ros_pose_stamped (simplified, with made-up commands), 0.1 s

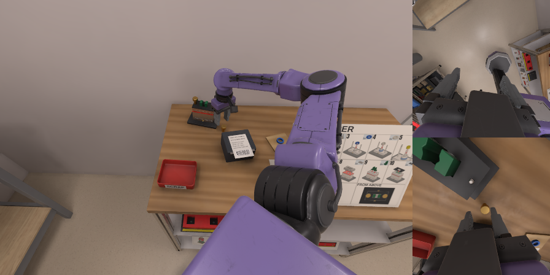R 437 -579 75, 0 0 -100, -30 -96 0, 42. L 402 426 510, 0 0 -100, 0 -100 0, 94. Base. Head -50 49. Camera 99 -60 670, 42 -50 -76, -77 -64 0
right_pose: {position: {x: 0.4374, y: -0.5786, z: 0.0748}, orientation: {x: 0.989, y: -0.149, z: 0.002, w: 0.000}}
right_gripper: {position: 0.0421}
left_pose: {position: {x: 0.4022, y: 0.4262, z: 0.5095}, orientation: {x: -1.000, y: 0.000, z: 0.000, w: 0.000}}
left_gripper: {position: 0.0940}
base: {forward: 0.0000, left: 0.0000, turn_left: 0.000}
head: {pan: -0.878, tilt: 0.864}

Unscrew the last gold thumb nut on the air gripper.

right_pose: {position: {x: 0.4670, y: -0.5594, z: 0.1076}, orientation: {x: 0.908, y: -0.420, z: 0.002, w: 0.001}}
left_pose: {position: {x: 0.4031, y: 0.4268, z: 0.5091}, orientation: {x: -1.000, y: 0.000, z: 0.000, w: 0.000}}
head: {pan: -0.875, tilt: 0.864}
